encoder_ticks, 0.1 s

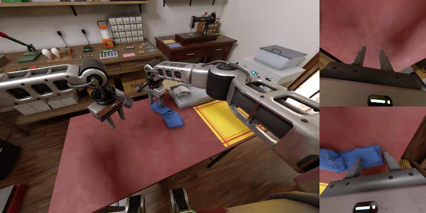R joints 82 3 -98 46 -90 81 -86, 554 -44 22, -4 -3 -100, 77 63 -5, 63. L joints 85 40 -89 113 -94 89 -58, 391 126 102, -1 0 -100, -75 66 0, 39. Torso joints 382. Base. Camera 119 -10 455, 68 -9 -73, -13 -99 0
2978,2079,931,2567,1029,2970,1070,63,3019,2499,1031,3334,981,3062,1390,39,382,0,0,2048

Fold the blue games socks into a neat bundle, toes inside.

2969,2082,926,2571,1024,2962,1073,50,3019,2499,1030,3334,981,3062,1390,39,382,0,0,2048
